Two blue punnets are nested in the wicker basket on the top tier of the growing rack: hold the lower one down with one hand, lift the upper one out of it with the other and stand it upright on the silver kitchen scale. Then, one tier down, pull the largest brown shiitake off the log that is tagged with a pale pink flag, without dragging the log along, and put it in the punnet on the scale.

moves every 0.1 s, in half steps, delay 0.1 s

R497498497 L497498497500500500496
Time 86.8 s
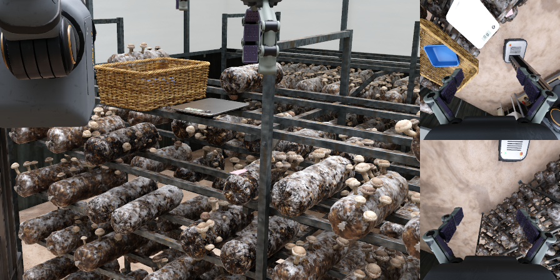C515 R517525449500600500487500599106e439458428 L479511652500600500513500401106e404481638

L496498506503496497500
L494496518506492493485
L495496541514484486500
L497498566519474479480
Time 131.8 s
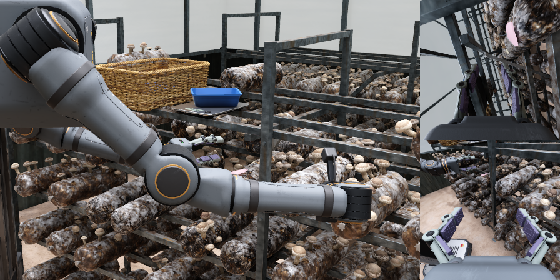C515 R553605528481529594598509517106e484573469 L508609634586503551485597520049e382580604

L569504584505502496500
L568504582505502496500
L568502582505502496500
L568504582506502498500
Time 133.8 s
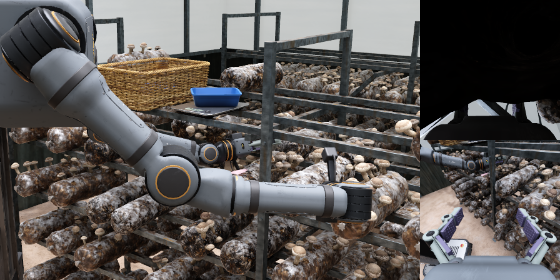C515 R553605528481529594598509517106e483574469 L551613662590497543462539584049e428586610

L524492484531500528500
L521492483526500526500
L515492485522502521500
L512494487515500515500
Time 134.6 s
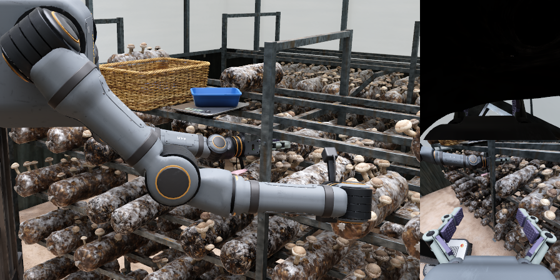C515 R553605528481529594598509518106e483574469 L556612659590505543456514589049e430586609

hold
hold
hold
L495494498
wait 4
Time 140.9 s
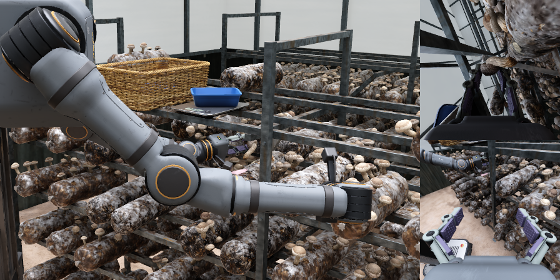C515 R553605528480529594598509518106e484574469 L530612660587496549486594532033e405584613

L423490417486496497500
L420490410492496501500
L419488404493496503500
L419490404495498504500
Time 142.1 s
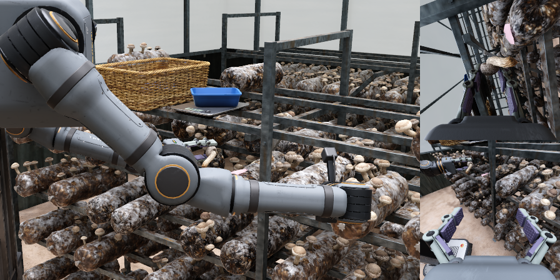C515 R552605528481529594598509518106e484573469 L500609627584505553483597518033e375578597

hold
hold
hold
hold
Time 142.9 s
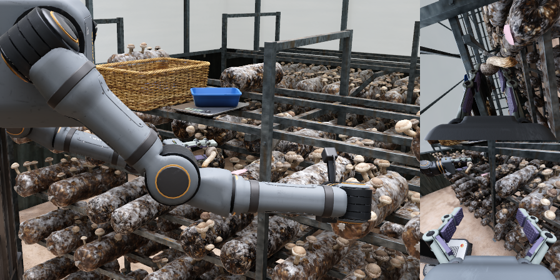C515 R553605528481529594598509518106e484573469 L500609627585505553483597518033e375579596

L499482498502498499500
L501462497506496498500
L508428499509494496500
L513398501516490496500
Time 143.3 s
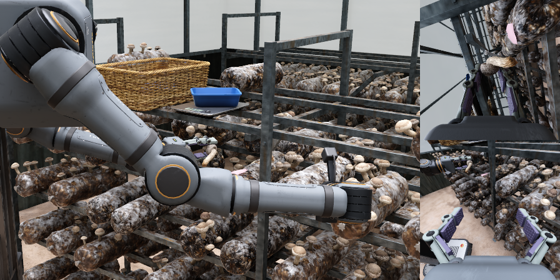C515 R553605528481529594598509518106e484573469 L501605627584503555484597520033e375578597

L519368509520486496500
L526350522523480497500
L536350541523474503500
L546360565522468512500
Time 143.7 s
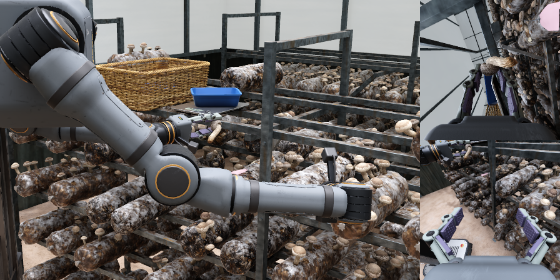C515 R552605528481529594598509518106e484573469 L505583629578496562482594529033e379578604

L559384590519464525500
L565404611515462537500
L563424627508462551500
L552436637502460562500
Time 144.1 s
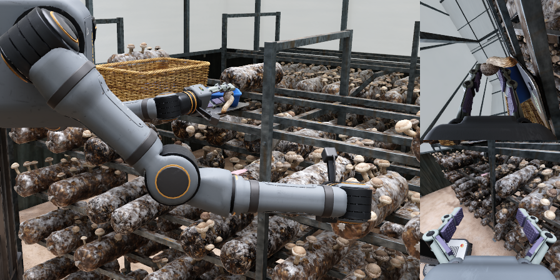C515 R553605528481529594598509517106e484573469 L515567645565502576461587532033e399577620

L529448637497462571500
L504458635490464576500
L474474625486466581500
L452490615482470583500
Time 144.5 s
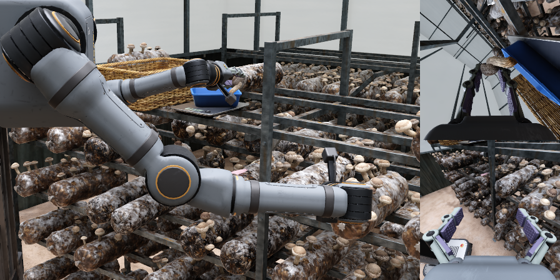C515 R553605528481529594598509517106e483574469 L519561667544526586426564518033e417567634

L439510599482474577500
L437528582483478568500
L445546560486484551500
L458558539489488537500
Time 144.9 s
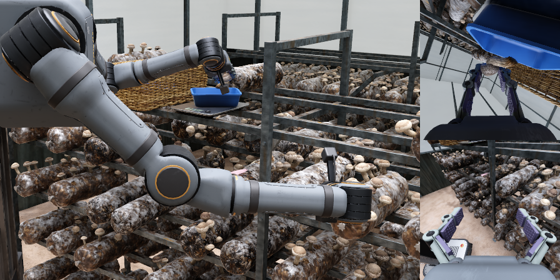C515 R553605528481529594598509517106e483574469 L511564681518546587405531503033e422559639

L472562520
L484560509
L492548501
L495536498
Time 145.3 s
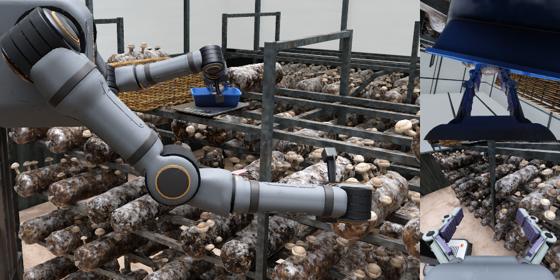C515 R553605528481529594598509518106e483574469 L508574684512550586403523500033e421562637

L497524497
L497516497
hold
hold
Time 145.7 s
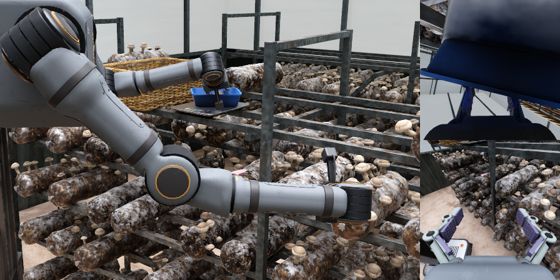C515 R553605528481529594598509518106e483574469 L508578684512550586403523500033e421564636

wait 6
L495496498500500500517
hold
hold
L497496497
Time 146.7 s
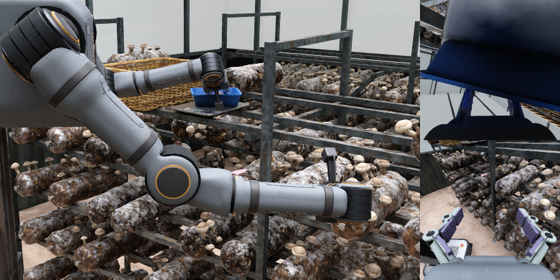C515 R553605528481529594598509518106e483574469 L507578684512550586403523500036e420564636

hold
hold
L497492497
L497486497
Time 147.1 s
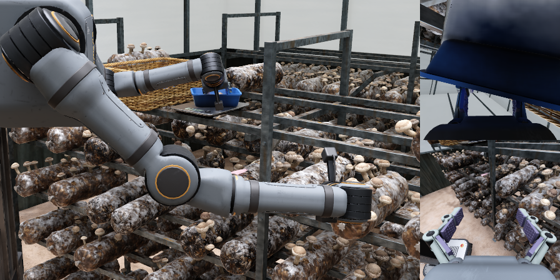C515 R553605528481529594598509518106e483574469 L507578684512550586403523500050e420564636

L497474497
L497462499
L497444499
L497426499
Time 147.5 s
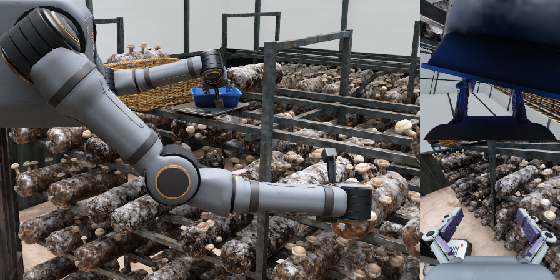C515 R553605528481529594598509518106e483574469 L507574684512550586403523500050e421562638

L497406497
L498394496
L497390497
L497396497
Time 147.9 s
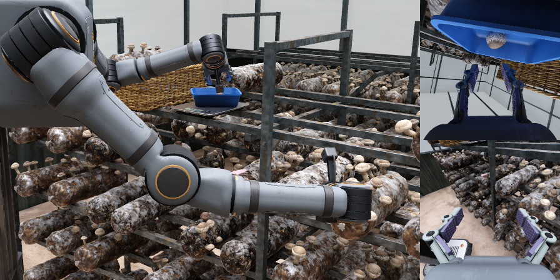C515 R553605528481529594598509518106e483574469 L508560684512550586403523500050e424555641

L495412498
L495432498
L493456499
L495476498
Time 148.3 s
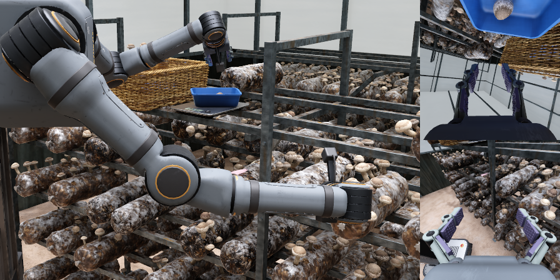C515 R553605528481529594598509518106e483574469 L508547684512550586403523500050e428552642

L495488498
hold
hold
hold
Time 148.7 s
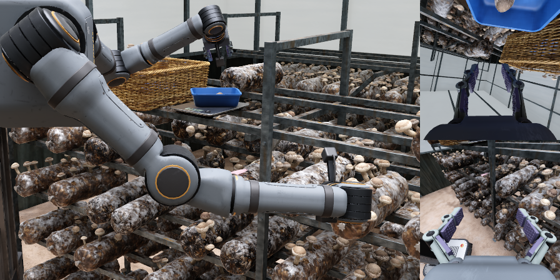C515 R553605528481529594598509518106e483574469 L508545684512550586403523500050e428552642

hold
hold
hold
hold
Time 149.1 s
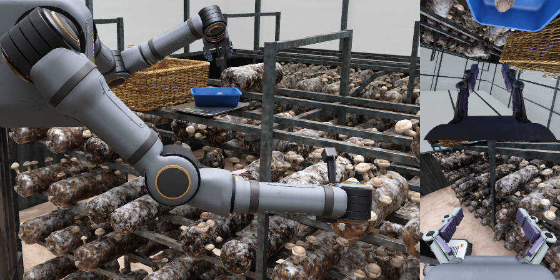C515 R553605528481529594598509518106e483574469 L508545684512550586403523500050e428552642

hold
hold
hold
hold
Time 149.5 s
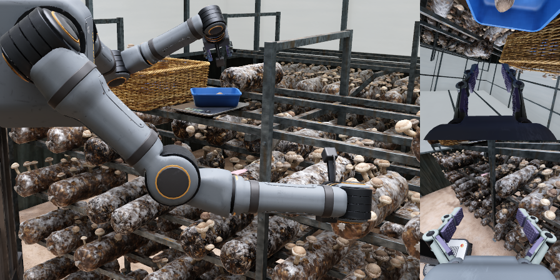C515 R553605528481529594598509518106e483574469 L508545684512550586403523500050e428552642

done
